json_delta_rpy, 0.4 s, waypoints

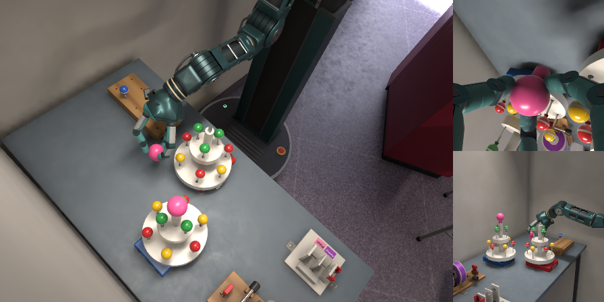R 604 19 138, 55 28 -79, -62 76 -17, 33, tips 0 -24 151, 23 13 152, -21 12 151. Camera 872 328 913, -45 -20 -87, -64 75 15

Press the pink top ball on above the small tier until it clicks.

{"arm": {"position": {"x": -62.3, "y": 45.3, "z": 127.9}, "rotation": {"roll": 0.5, "pitch": 0.2, "yaw": -7.5}, "grip": 0.12, "thumb": {"thumb_x": 0.0, "thumb_y": 36.6, "thumb_z": -23.4}, "index": {"index_x": -43.6, "index_y": -25.7, "index_z": -36.7}, "middle": {"middle_x": 41.1, "middle_y": -23.5, "middle_z": -34.3}}}
